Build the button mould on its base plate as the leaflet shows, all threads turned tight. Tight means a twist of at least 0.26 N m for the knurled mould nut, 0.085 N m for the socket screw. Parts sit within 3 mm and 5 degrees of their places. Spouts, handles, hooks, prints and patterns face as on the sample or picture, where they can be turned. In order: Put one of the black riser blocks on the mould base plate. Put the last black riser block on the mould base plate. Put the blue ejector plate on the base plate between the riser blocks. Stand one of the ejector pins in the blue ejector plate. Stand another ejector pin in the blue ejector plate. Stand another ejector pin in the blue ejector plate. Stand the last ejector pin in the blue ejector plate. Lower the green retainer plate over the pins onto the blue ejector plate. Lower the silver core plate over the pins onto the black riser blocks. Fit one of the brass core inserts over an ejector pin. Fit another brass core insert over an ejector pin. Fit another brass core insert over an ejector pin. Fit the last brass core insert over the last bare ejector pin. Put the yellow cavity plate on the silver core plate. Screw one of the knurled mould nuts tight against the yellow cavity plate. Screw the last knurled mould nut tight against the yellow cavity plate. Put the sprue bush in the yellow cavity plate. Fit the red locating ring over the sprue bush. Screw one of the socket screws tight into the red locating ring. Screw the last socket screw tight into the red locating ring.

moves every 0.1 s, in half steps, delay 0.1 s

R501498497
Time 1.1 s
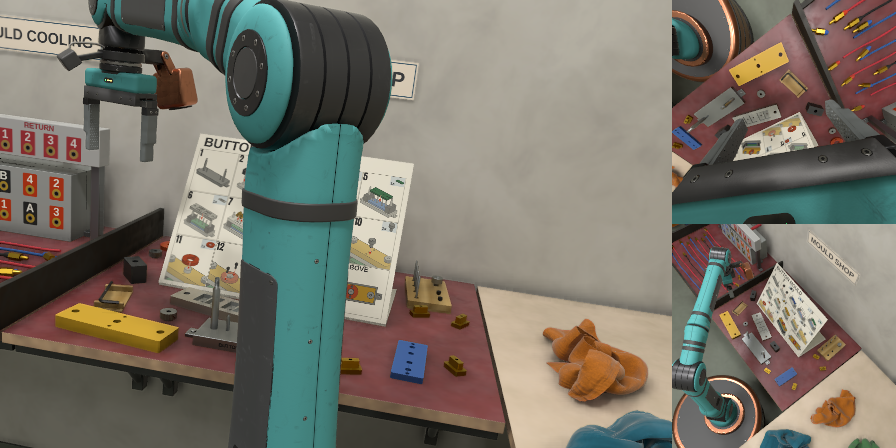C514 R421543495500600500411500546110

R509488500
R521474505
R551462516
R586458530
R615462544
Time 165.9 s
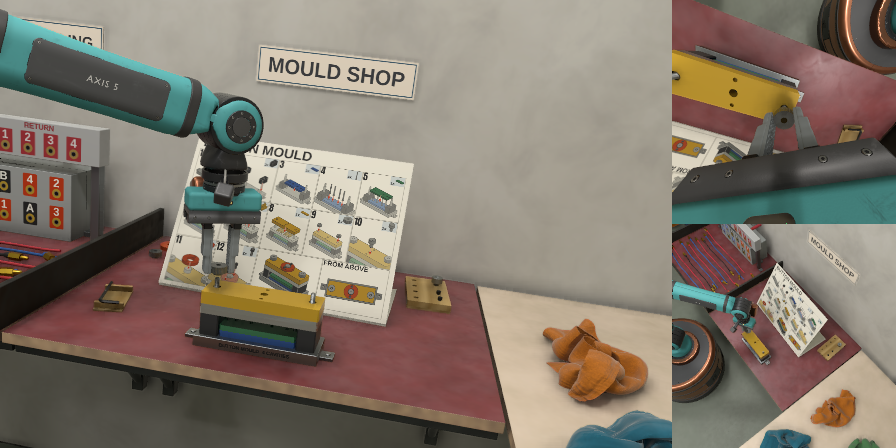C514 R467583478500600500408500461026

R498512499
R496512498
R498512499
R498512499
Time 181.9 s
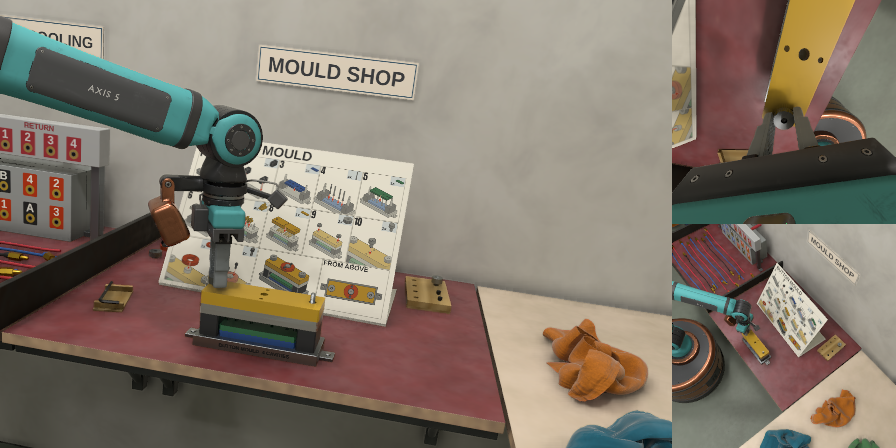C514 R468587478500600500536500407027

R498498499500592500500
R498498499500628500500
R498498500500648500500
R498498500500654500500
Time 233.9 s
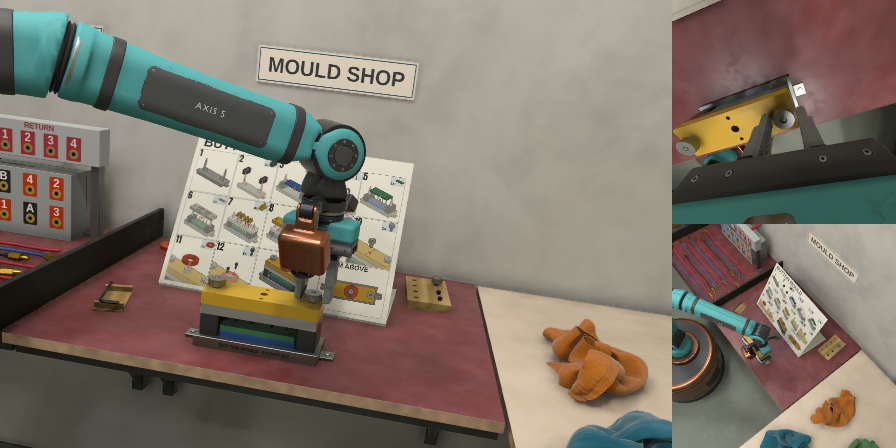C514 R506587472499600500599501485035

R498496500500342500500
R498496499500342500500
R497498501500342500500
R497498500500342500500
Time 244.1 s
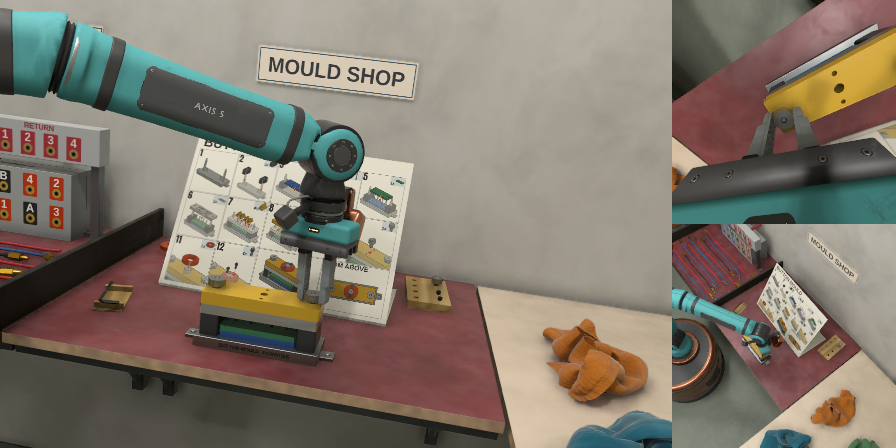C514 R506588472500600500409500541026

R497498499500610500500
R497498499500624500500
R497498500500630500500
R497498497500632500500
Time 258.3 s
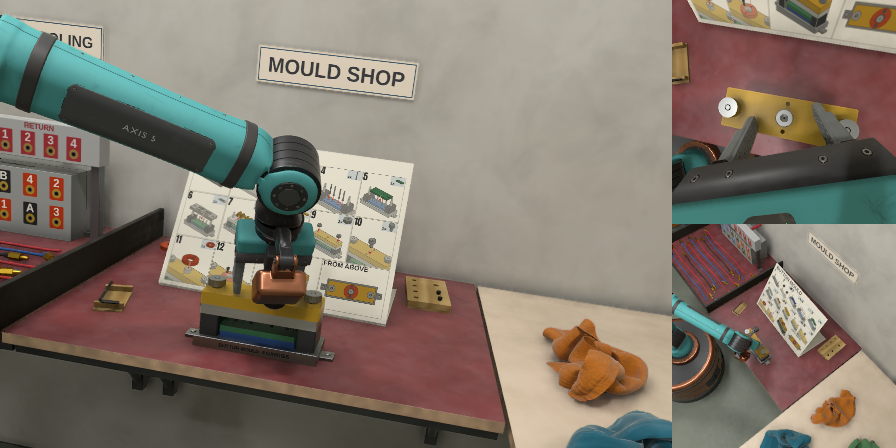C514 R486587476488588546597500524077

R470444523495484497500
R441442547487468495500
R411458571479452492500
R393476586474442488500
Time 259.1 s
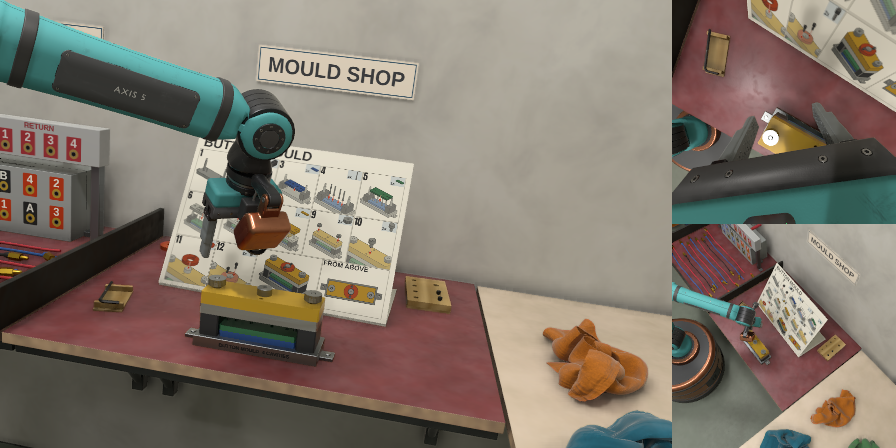C514 R467578492482595526581500558077

R384498601480432477500
R387498602482432476500
R388498604486428473500
R390498605489426473500
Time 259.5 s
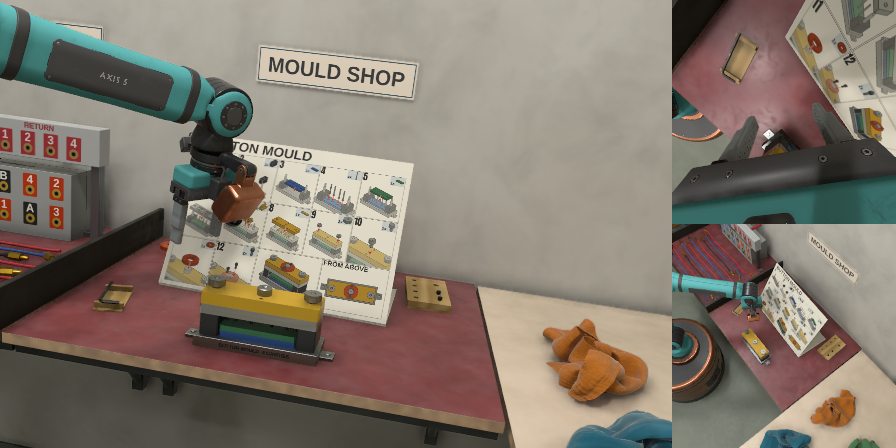C514 R448578509489599507552500585077

R392496607492422473500
R395496607495420472500
R399496608498418471500
R402494608501416471500
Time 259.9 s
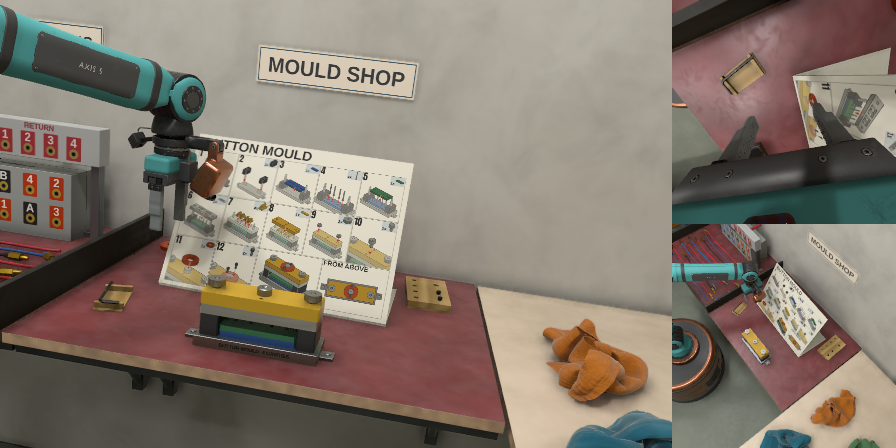C514 R434578524501600500518500598077

R406494609504416472500
R412496613507416474500
R421502624507424481500
R433512633506436487500
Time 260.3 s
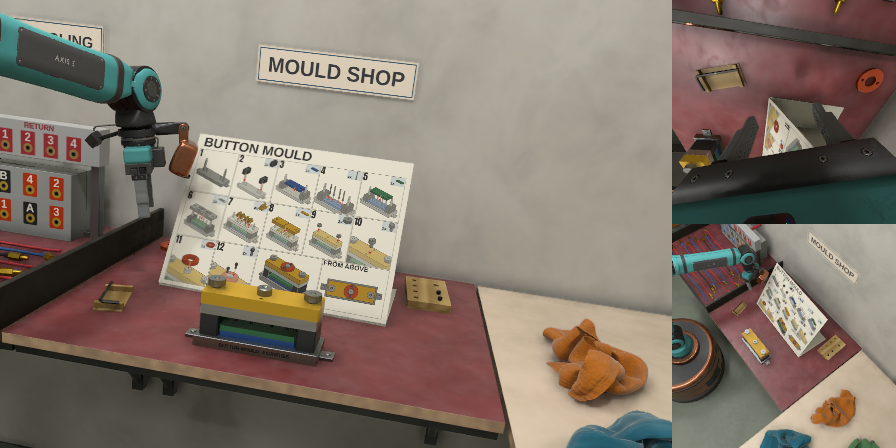C514 R419577541516599504474500597077

R461528639503460499500
R488544639498486508500
R517554629495512518500
R536560616490532524500
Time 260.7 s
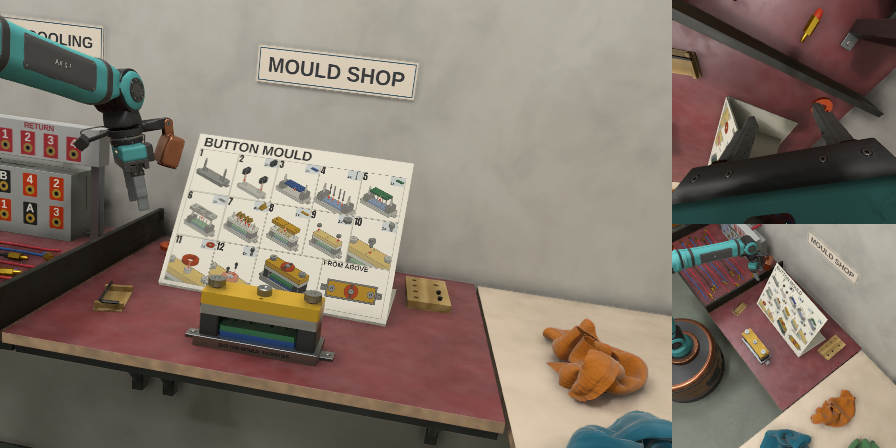C514 R411580561518598510449501586077

R545560604490544526500
R547560593491552527500
R541560581495560522500
R532558565496564516500
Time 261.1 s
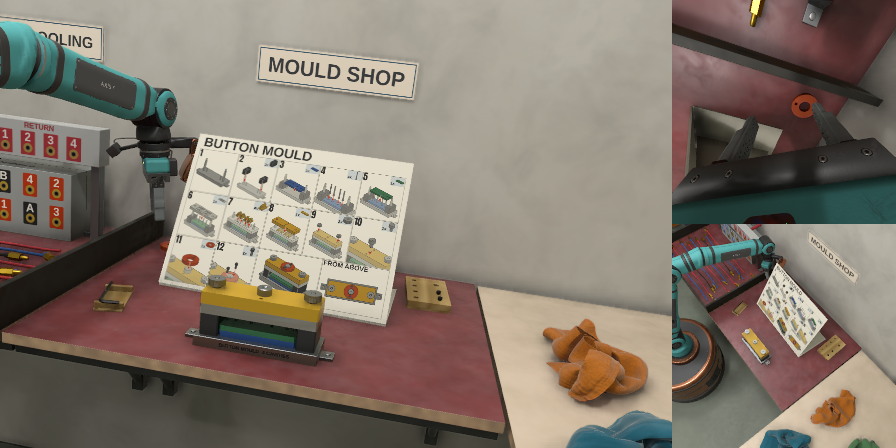C514 R417590579506600502466500594077

R523552546500564508500
R513542531502558502500
R508532519502548500500
R504522512500534500500
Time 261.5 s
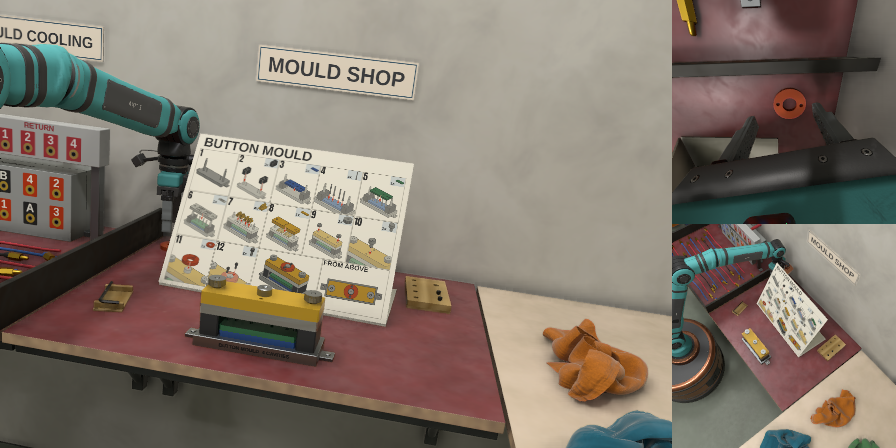C514 R421599588500600500499500600077

R502512506500522500500
hold
R500500500
hold
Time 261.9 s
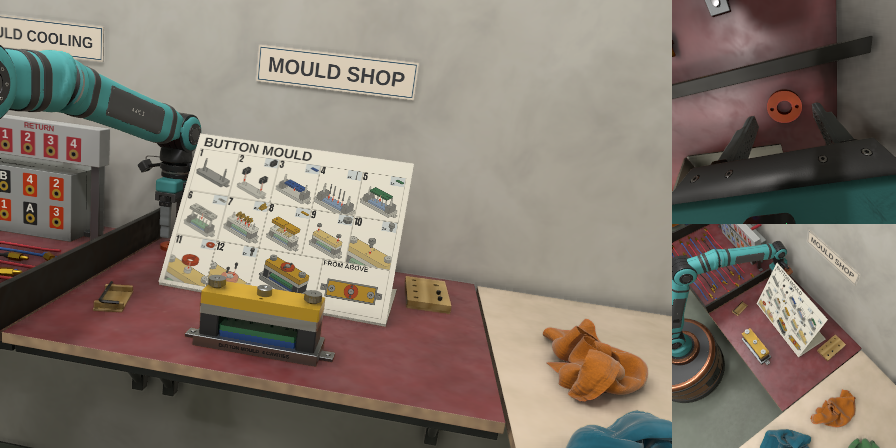C514 R421602589500600500514500599077

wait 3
R502498498
hold
R503498495
hold
hold
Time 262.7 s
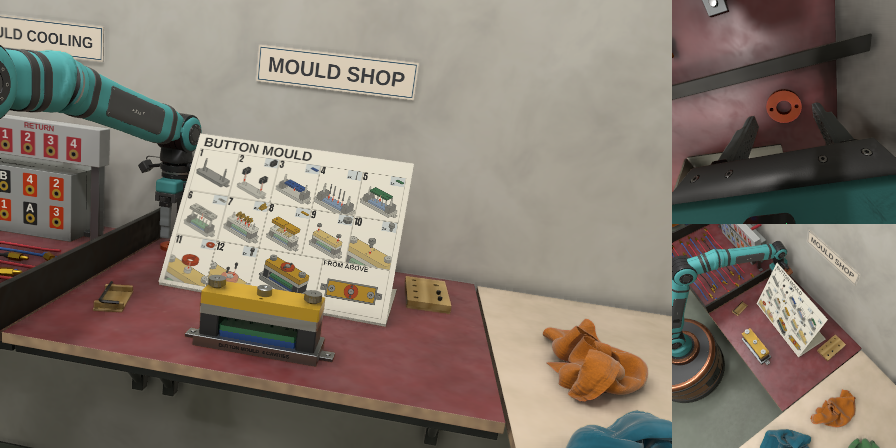C514 R422602589500600500515500599077

hold
hold
R500510498
R500522498
R500536498
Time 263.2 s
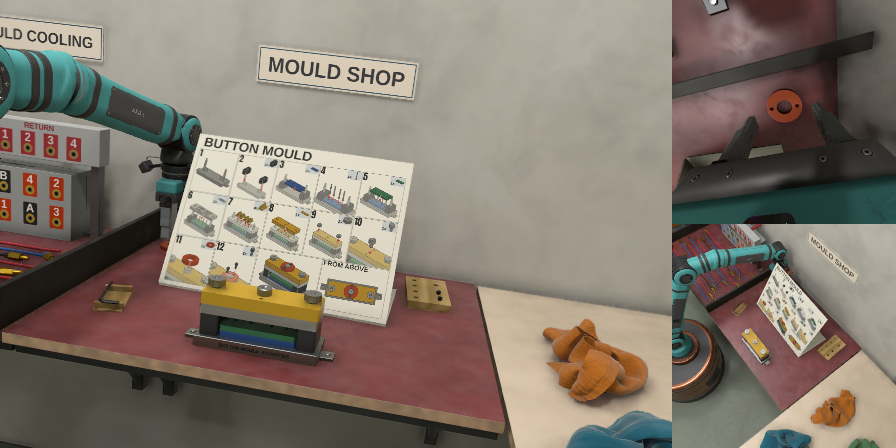C514 R422603589500600500515500599077

R500542498
R500536498
R500528500
hold
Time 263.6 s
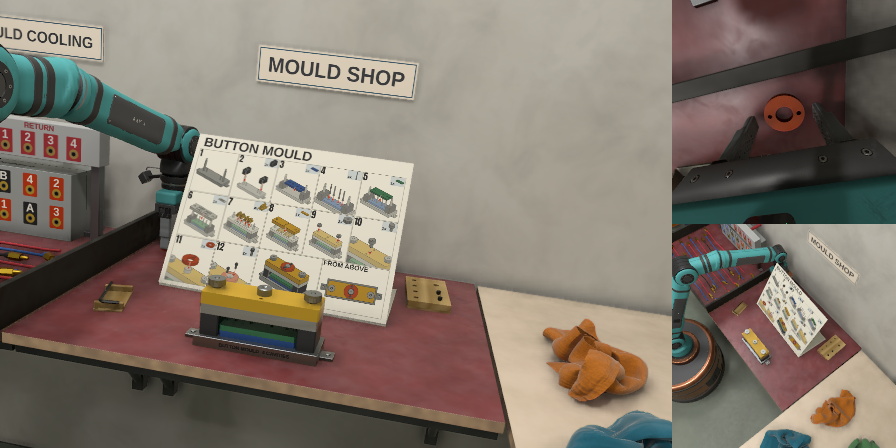C514 R422609589500600500515500599077

R500506498
hold
hold
hold
R500498498500500500460
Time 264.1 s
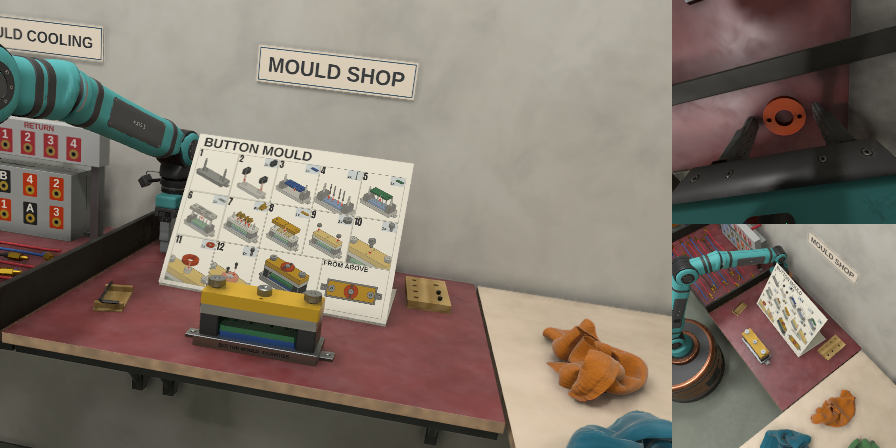C514 R422610589500600500515500599077

R500498498500500500460
R500498498500500500460
R500498498500500500490
R500498498500500500490
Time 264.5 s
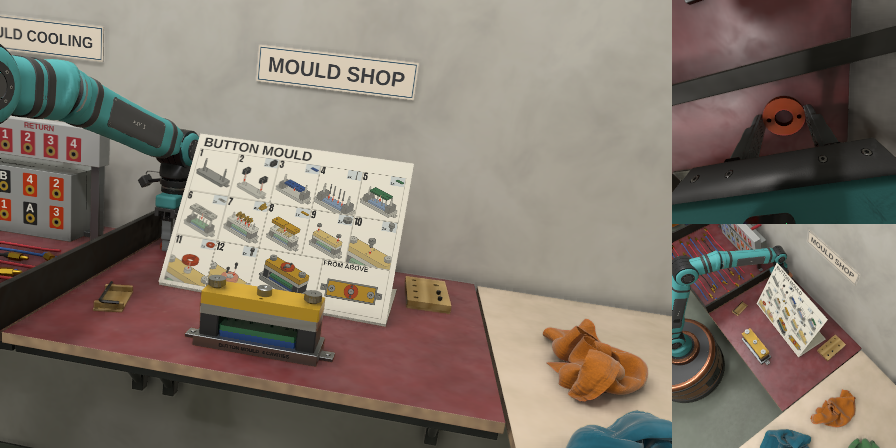C514 R422610589500600500515500599055

R500498498500500500490
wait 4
R499476496500496500500
R499454494500490498500
R495434482499472496500
R491426467501452494500
R485424451501432490500
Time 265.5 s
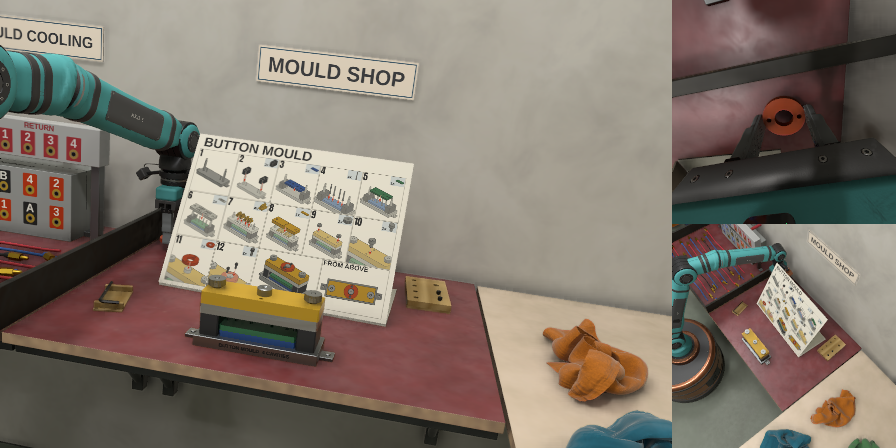C514 R421603587502600500504500600055

R480424437501422486500
R466420420505422480500
R457416406508428477500
R452416389511438474500
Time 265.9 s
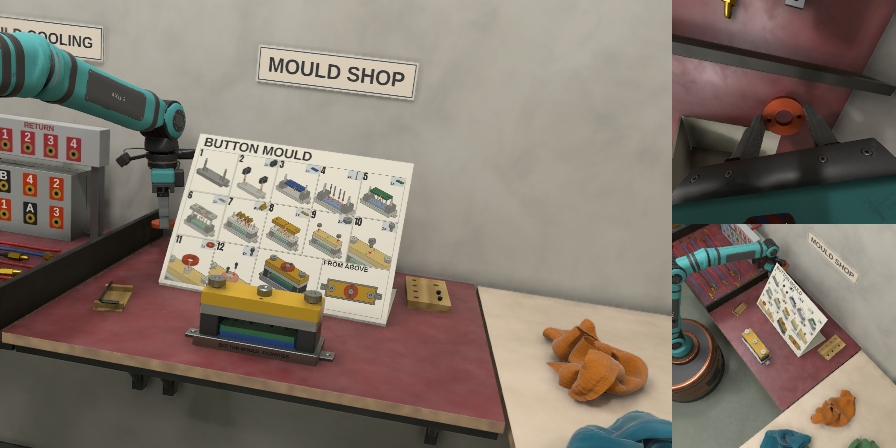C514 R418593579508600503469500595055

R457418378512452475500
R479430368510468478500
R508442364509484484500
R544460362505500492500
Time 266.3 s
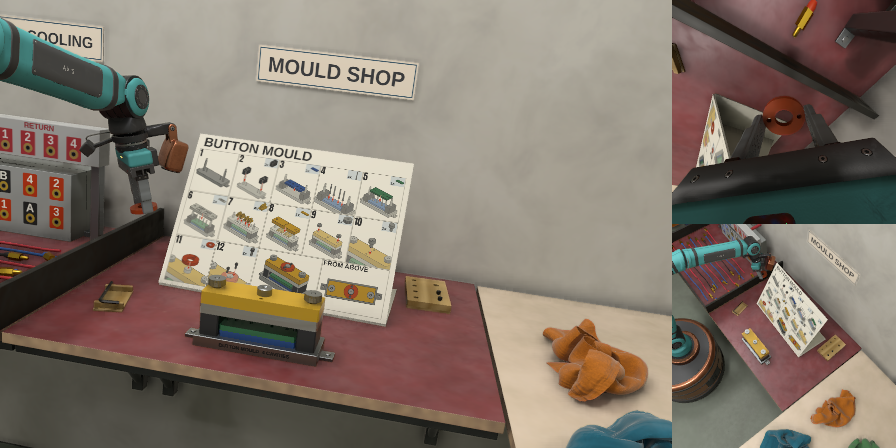C514 R412581561519597512446500584055

R572476365502514497500
R592488371499524502500
R604494377497532505500
R608498380496534507500
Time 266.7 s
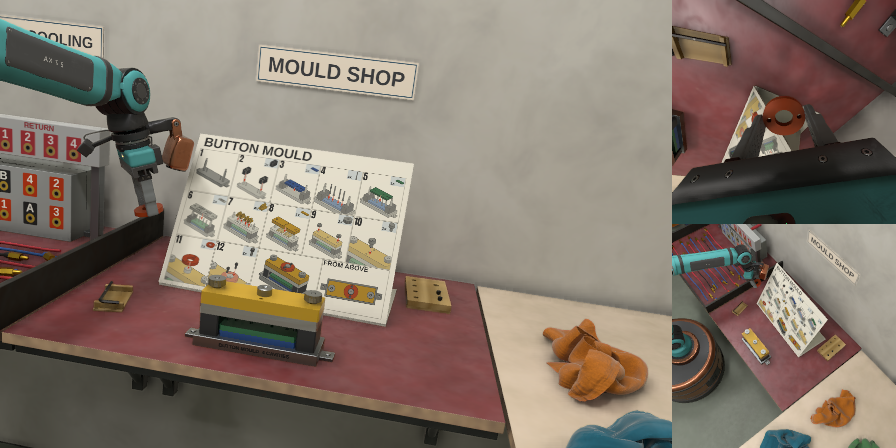C514 R425578538521597512453499588055

R609498381495536509500
R612500383494536508500
R613498383494534508500
R611498383494532511500
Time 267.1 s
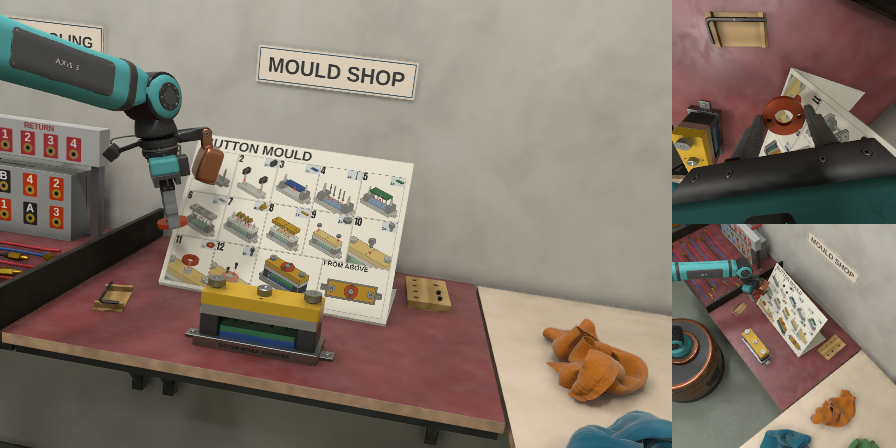C514 R439578523519598507467499595055

R611496384496532511500
R611496383497530512500
R613494385497528512500
R613494385497526514500
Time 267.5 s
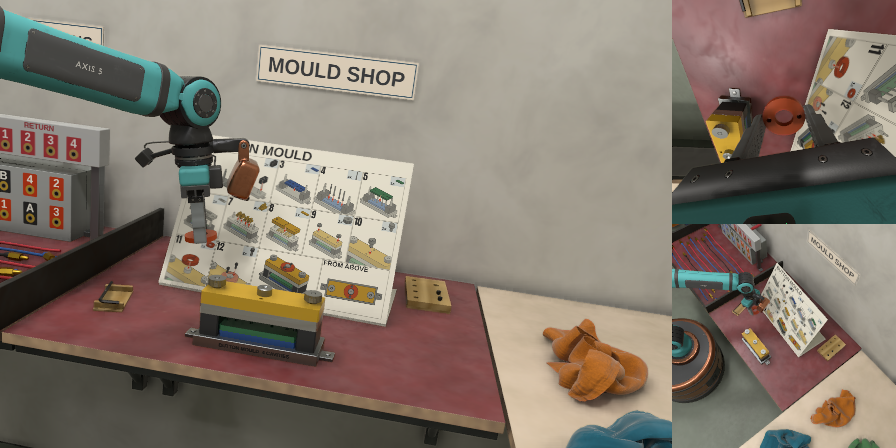C514 R456578505513599503483499599055

R613492386498526514500
R612494389498526514500
R608498391499524514500
R599508401499522512500
